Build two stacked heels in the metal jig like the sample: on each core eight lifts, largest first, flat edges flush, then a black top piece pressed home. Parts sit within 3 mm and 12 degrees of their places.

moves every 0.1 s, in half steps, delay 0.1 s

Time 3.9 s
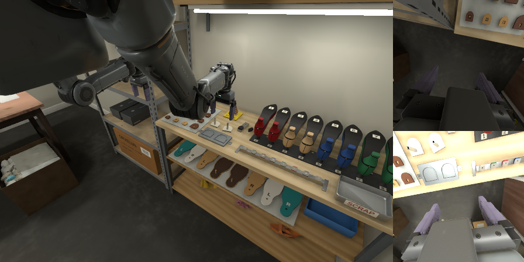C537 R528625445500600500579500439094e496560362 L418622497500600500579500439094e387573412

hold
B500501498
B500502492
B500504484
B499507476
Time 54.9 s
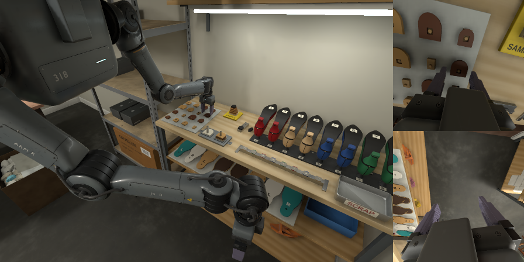C537 R530652314500600500464500407094e440587322 L514669527500600500582500443057e457598460

L501520499
L501520499
L500518500
hold
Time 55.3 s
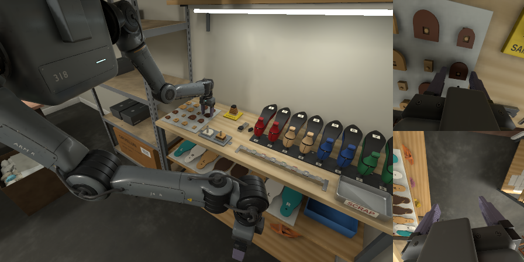C537 R530652314500600500464500407094e440587322 L514673527500600500583500443057e458598460

hold
hold
L500500500501500499460
L500500500500498500460
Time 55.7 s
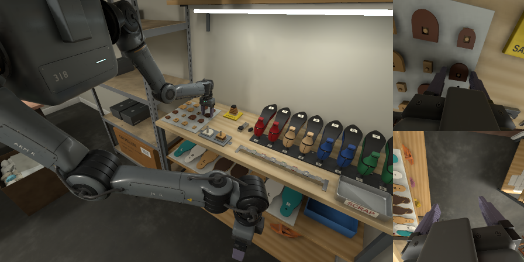C537 R530652314500600500464500407094e440587322 L514673527500600500582500443057e459598460

L500502500500500500460
hold
L500500500500500500460
L500500500500500500490
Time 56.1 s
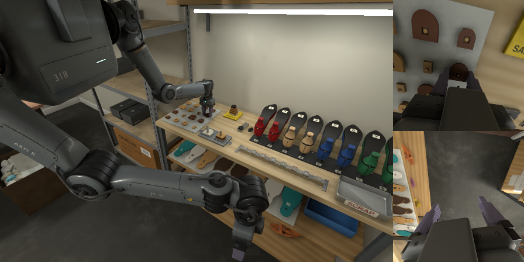C537 R530652314500600500464500407094e440587322 L514673527500600500583500444043e459598460

L500494500500500500490
L500482500500500500490
L500474492
L506468476
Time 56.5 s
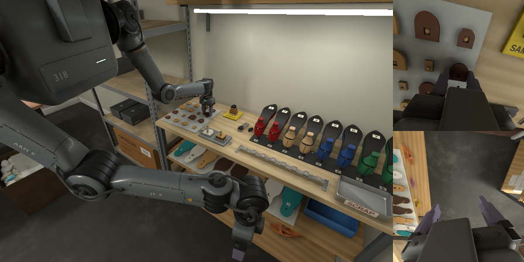C537 R530652314500600500464500407094e440587322 L514671527500600500583500444043e458598460

L513470448
L521476419
L524482401500502500500
L526482397500504500500
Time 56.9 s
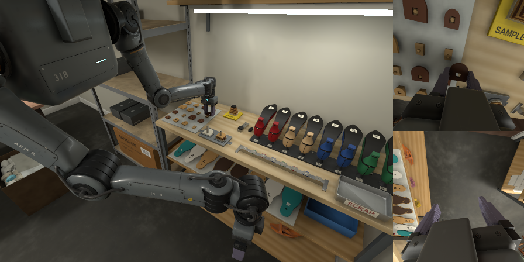C537 R530652314500600500464500407094e440587322 L517665513500600501582500443043e453600455

L526480397
L527480395499502501500
L527482395
L527484395497504500500
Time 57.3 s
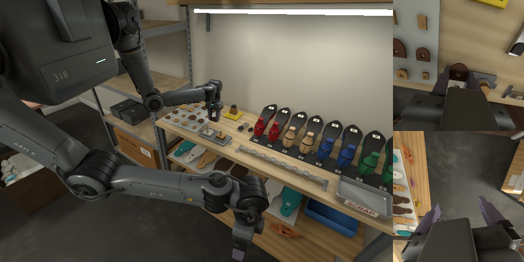C537 R530652314500600500464500407094e440587322 L523660490500600501581501442043e446602450

L527486401
L523492409500502500500
L520498426500502500500
L513500445
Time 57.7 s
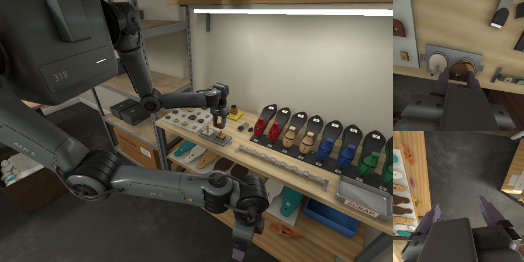C537 R530652314500600500464500407094e440587322 L529658468500600501580501440043e444603449

L508502466
L504508486
L501512499
L501512501
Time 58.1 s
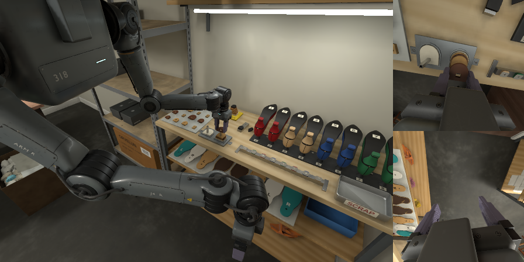C537 R530652314500600500464500407094e440587322 L530659462500600500580500440043e445603447

L501508501
L500504500
hold
hold
L500516500
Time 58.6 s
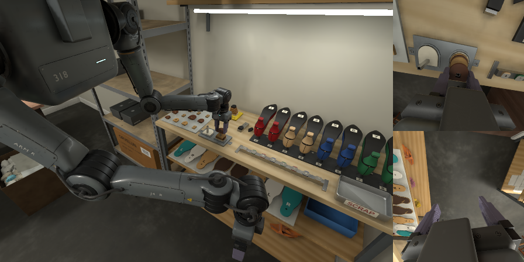C537 R530652314500600500464500407094e440587322 L530661462500600500580500440043e445603446

L500530500
L499530499
L500524500
L500516500
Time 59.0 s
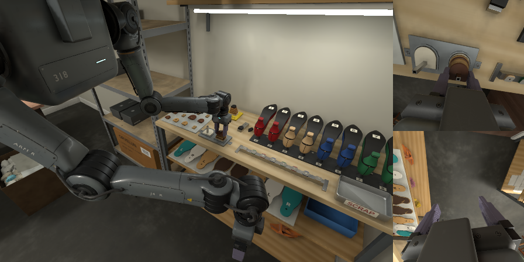C537 R530652314500600500464500407094e440587322 L530666462500600500580500440043e446603443

hold
hold
hold
L500498500500500500511
hold
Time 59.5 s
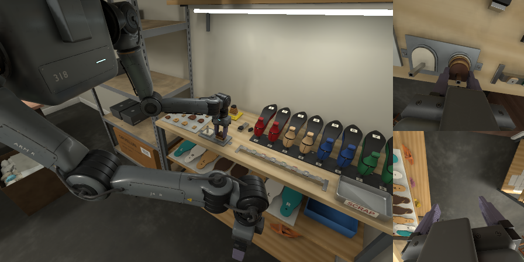C537 R530652314500600500464500407094e440587322 L530668462500600500580500440043e446603441

hold
hold
hold
hold
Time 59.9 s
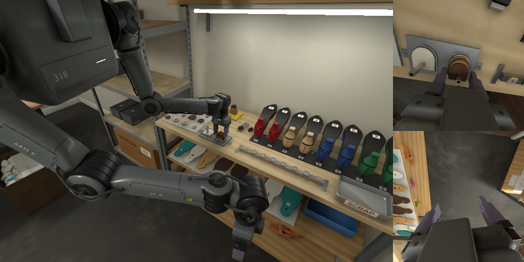C537 R530652314500600500464500407094e440587322 L530667462500600500580500440054e446603441

L501494501
L501484501
L500468503
L497454505
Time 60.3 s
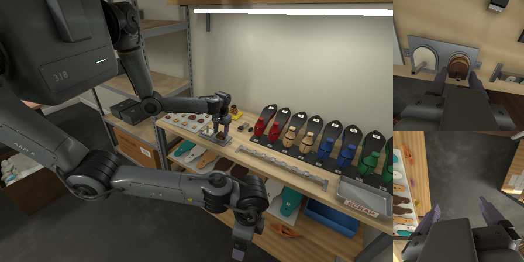C537 R530652314500600500464500407094e440587322 L530665462500600500580500440054e446603443

L490460522e497500535
L483478547
L478492565
L473500575
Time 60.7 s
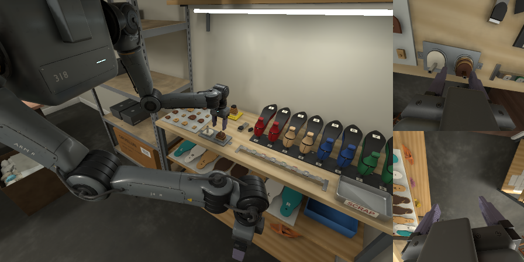C537 R530652314500600500464500407094e440587322 L528658470500600500580500440054e445603449

L472502579500498500500
L473502581
L471506585
L468508590
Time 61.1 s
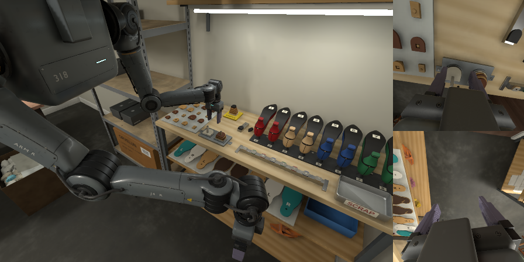C537 R530652314500600500464500407094e440587322 L521658488500600500580500440054e443603451

L466508594501498501500
L466508597
L468508596501498499500
L468508596
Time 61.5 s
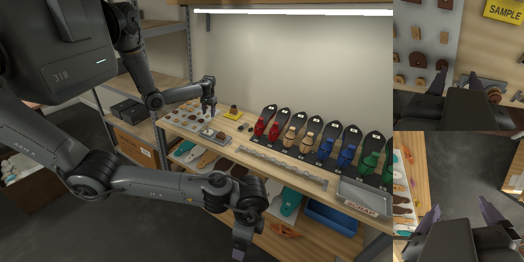C537 R530652314500600500464500407094e440587322 L514660509500600500581500441054e446602453

L466510597500498500500
L466508597
L468508596
L466508594501498501500
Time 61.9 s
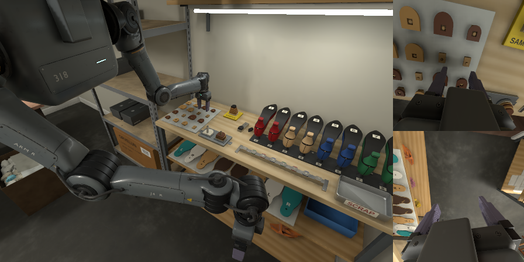C537 R530652314500600500464500407094e440587322 L507662530500600499581499442054e452600460

L465508596
L466508597501498499500
L470506589501498499500
L473506581
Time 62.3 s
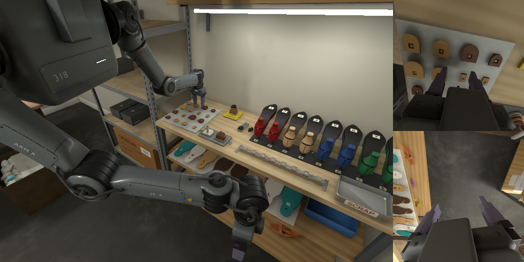C537 R530652314500600500464500407094e440587322 L499664552500600499582499443054e458594472

L478510565
L485512543
L490516522
L495518507
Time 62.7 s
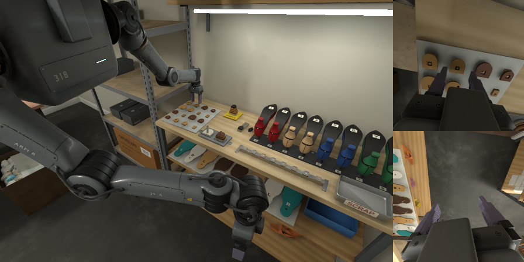C537 R530652314500600500464500407094e440587322 L495667564500600500582500443054e460587484

L499512501
hold
hold
hold
hold
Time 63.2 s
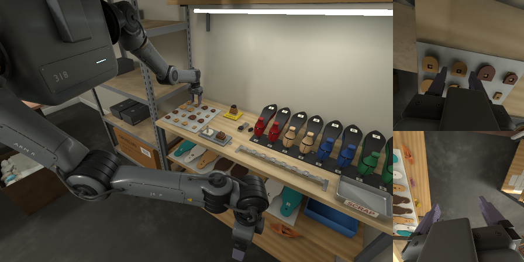C537 R530652314500600500464500407094e440587322 L495669565500600500582500443054e461586486

L500510500
L500520500
L501522499
L501518499
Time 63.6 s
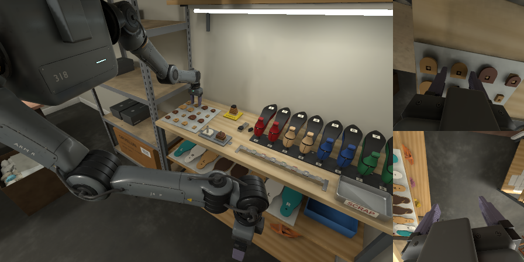C537 R530652314500600500464500407094e440587322 L495672564500600500582500443054e461585487

L500510500
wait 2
L500500500500500500460
L500500500500500500460
L500500500500500500460
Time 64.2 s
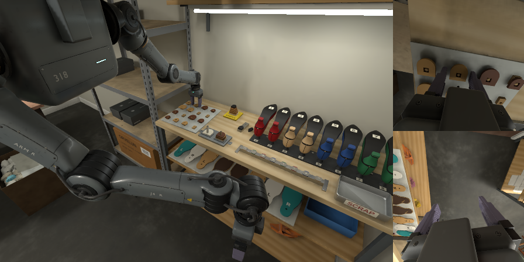C537 R530652314500600500464500407094e440587322 L495673564500600500582500443054e462584488

L500500500500500500460
L500500500500500500490
L500500500500500500490
L500498500500500500490
L500488500
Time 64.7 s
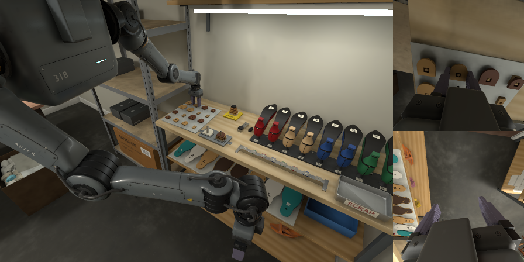C537 R530652314500600500464500407094e440587322 L495673564500600500582500443040e462584488

L501478499
L505472485
L510472467
L521480436
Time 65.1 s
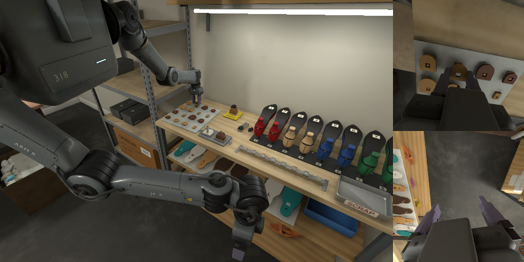C537 R530652314500600500464500407094e440587322 L495668562500600500582500443040e461587485

L530486414
L535490401500502500500
L535490399
L535490399
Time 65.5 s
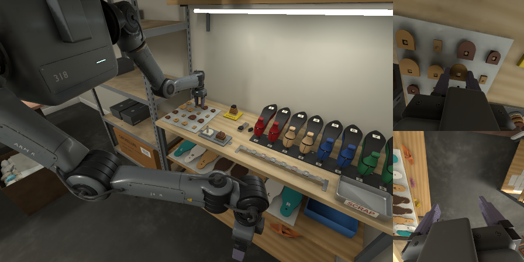C537 R530652314500600500464500407094e440587322 L502665543500600501582500443040e457596470

L535490399499502501500
L534488400
L534488400
L535490401499502499500
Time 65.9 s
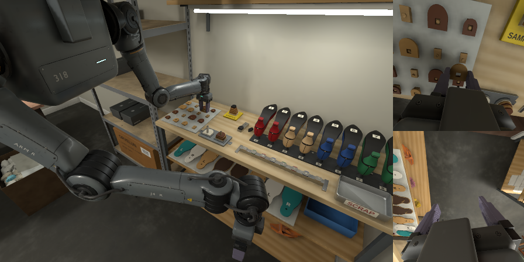C537 R530652314500600500464500407094e440587322 L510662521500600501581501442040e450601458

L535490401
L534488400
L534488400499502501500
L535490401
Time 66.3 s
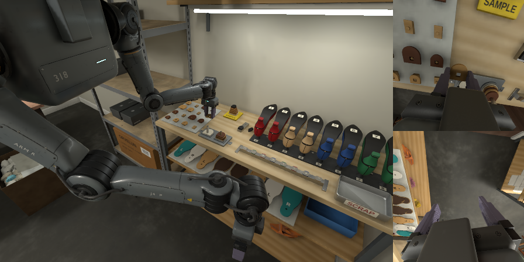C537 R530652314500600500464500407094e440587322 L517659498500600501581500441040e444603452

L534492406
L530494414
L527498425500502500500
L527498428
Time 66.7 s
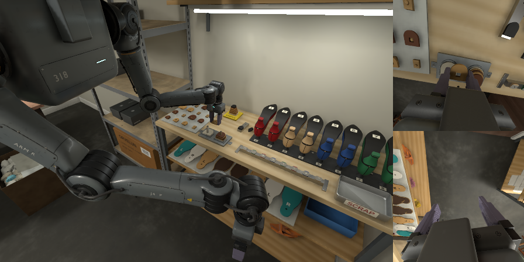C537 R530652314500600500464500407094e440587322 L524658478499600501580501440040e443603451

L527500428
L522502440
L514502458
L505504479
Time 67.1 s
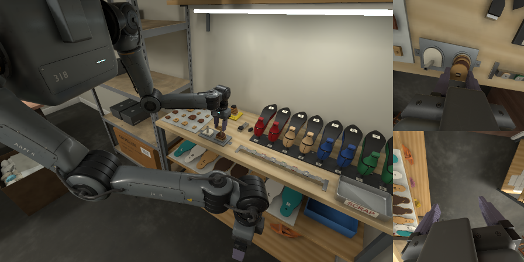C537 R530652314500600500464500407094e440587322 L530658464500600501580501440040e445603449

L502510493
L500512500
L501512501
hold
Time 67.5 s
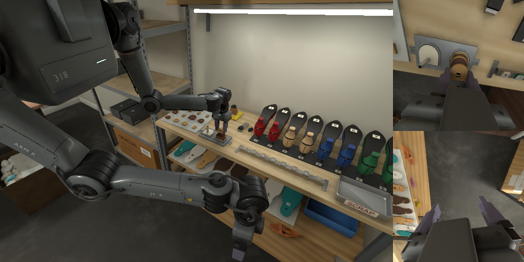C537 R530652314500600500464500407094e440587322 L530660462500600500580501440040e446603447

hold
L499500501
hold
hold
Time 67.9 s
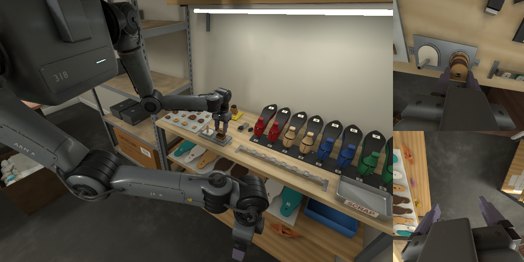C537 R530652314500600500464500407094e440587322 L530661462500600500580501440040e446603447

hold
L500522500
L500540500
L500528497
L500508500
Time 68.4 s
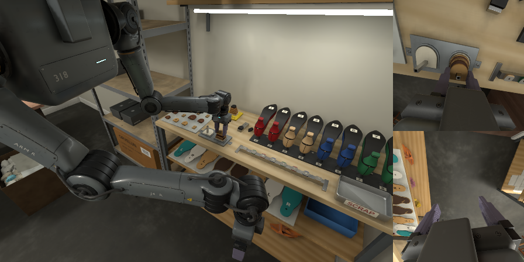C537 R530652314500600500464500407094e440587322 L530665462499600500580501440040e447603443

hold
hold
L500500500500500500511
hold
hold
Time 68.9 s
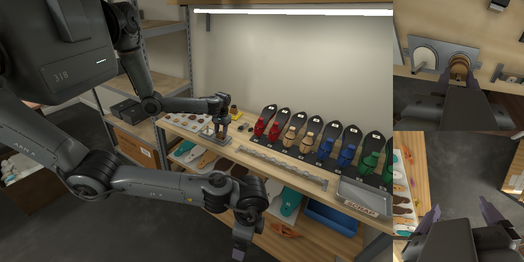C537 R530652314500600500464500407094e440587322 L530666462500600500580500440040e447603443

hold
hold
hold
L500498500
L500488500
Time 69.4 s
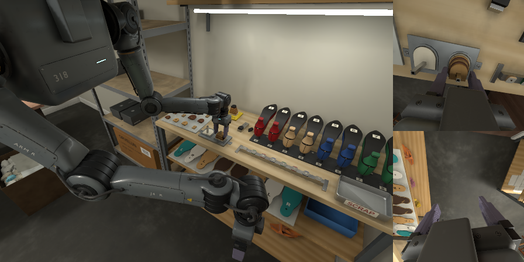C537 R530652314500600500464500407094e440587322 L530666462500600500580500440051e447603443

L500476503
L497464508
L491460516
L477474537
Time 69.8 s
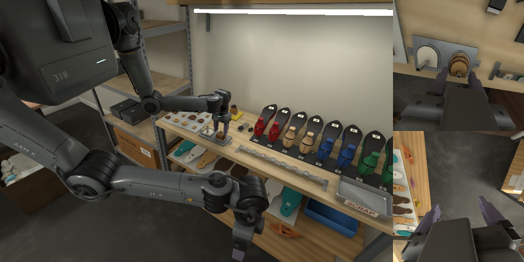C537 R530652314500600500464500407094e440587322 L530661463500600500580500440051e445603446

L466490560e482500516
L455500578500498500500e480500510
L451502587500496500500e477502504
L450506588
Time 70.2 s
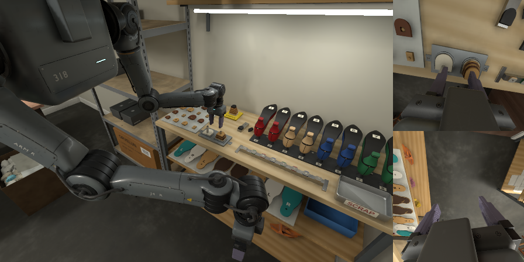C537 R530652314500600500464500407094e440586322 L523658475500600500580500440051e441603450

L450508588500498500500
L450518585
L451524584500498500500
L458524576500496500500
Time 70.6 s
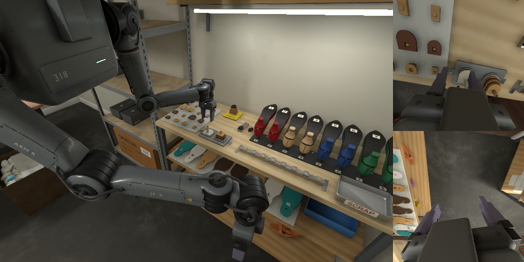C537 R530652314500600500464500407094e440587322 L511660495500600500581500442051e438603449

L464524565
L473524545
L484522527
L494520511
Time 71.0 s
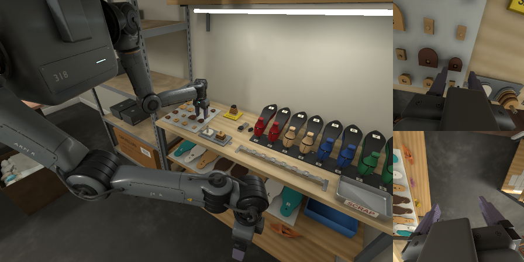C537 R530652314500600500464500407094e440587322 L503665509500600499582499443051e442603448

L500516503
L500508500
hold
hold
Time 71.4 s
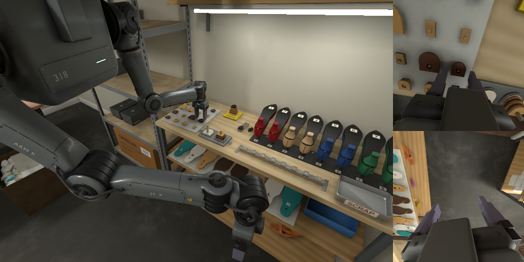C537 R530652314500600500464500407094e440587322 L502669510500600499582500443051e444603447

L500510500
L500520500
L501520499
L500516500
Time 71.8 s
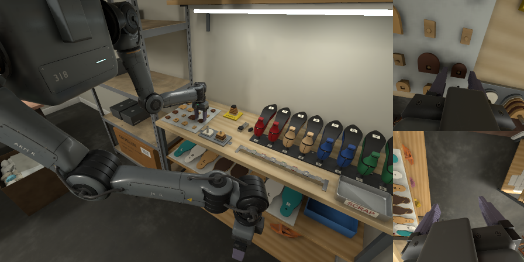C537 R530652314500600500464500407094e440587322 L502671510500600499582500443051e445603446

L500510500
hold
hold
hold
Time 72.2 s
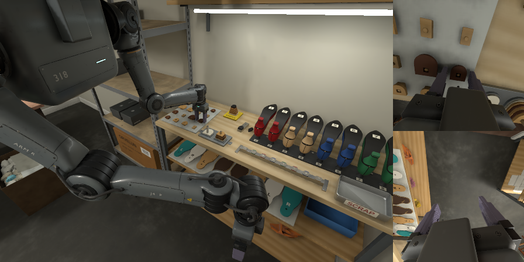C537 R530652314500600500464500407094e440587322 L502673510500600500582500443051e446603446

L500500500501500501460
L500500500501500501460
L499500501500500500460
hold
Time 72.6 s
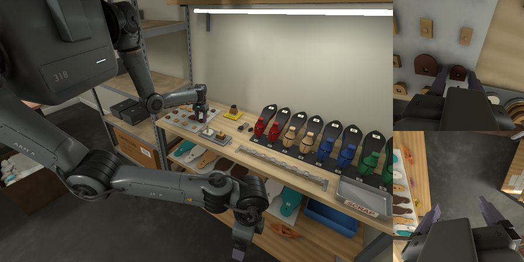C537 R530652314500600500464500407094e440587322 L503673510500600500582500443051e445603446

L500500500
hold
L501500499500500500461
L500500500
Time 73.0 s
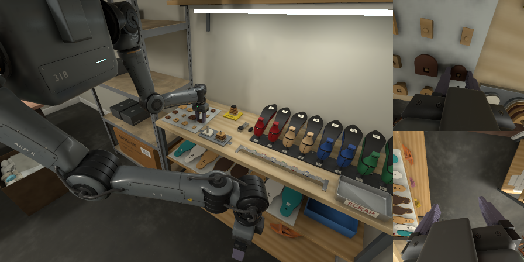C537 R530652314500600500464500407094e440587322 L502673510500600500582500443037e446603446

L500494500
L499482501
L503472497
L511466485
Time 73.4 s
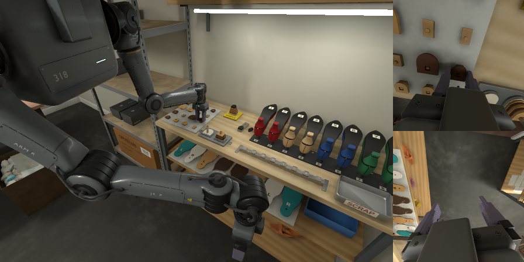C537 R530652314500600500464500407094e440587322 L502671510500600500582500443037e445603446

L522464464
L532466442500502500500
L539468427
L544468423500502500500
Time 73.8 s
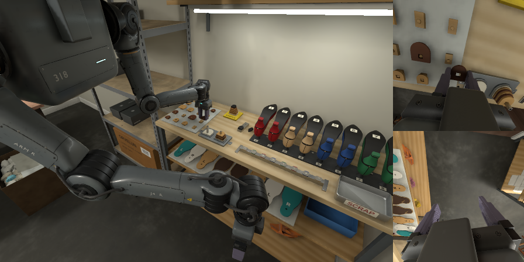C537 R530652314500600500464500407094e440587322 L508663501500600501582501443037e440603448

L545474422
L548482419497504500500
L547490418
L547496418499502499500
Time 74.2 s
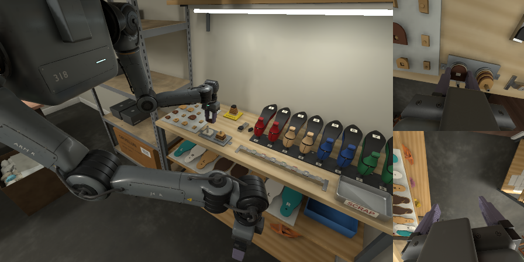C537 R530652314500600500464500407094e440587322 L518658483500600500581500441037e439603451

L544500423500502500500
L541500431500502500500
L533500447
L523502460
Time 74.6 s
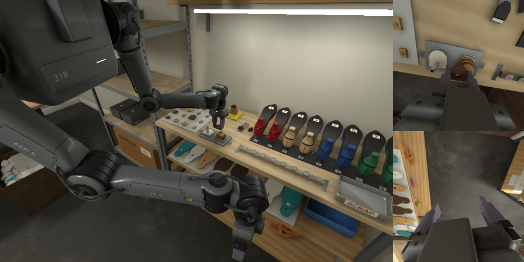C537 R530652314500600500464500407094e440587322 L528658467500600501580501440037e443603450

L514504477
L505508490
L500510497
L499512501
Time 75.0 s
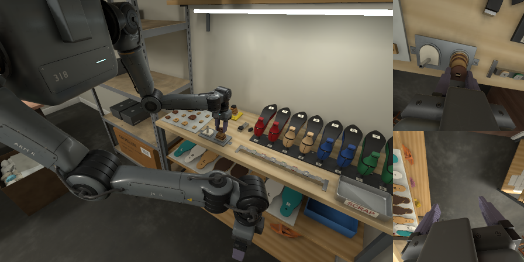C537 R530652314500600500464500407094e440587322 L530659462500600500580500440037e446603448

L499510501
L500504500500502500500
hold
hold
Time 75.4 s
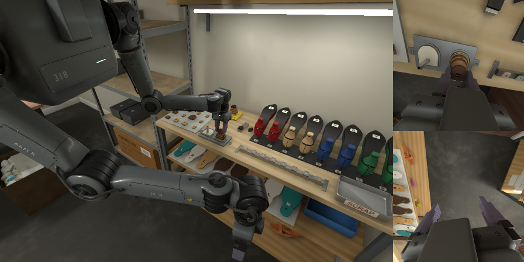C537 R530652314500600500464500407094e440587322 L530661462500600500580500439037e446603446

L500516500
L500530500
L500522500
hold
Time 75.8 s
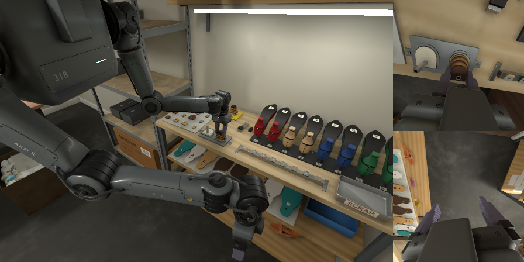C537 R530652314500600500464500407094e440587322 L530665462500600500579500439037e447603444

hold
hold
L499500499500500500511
hold
L500500500
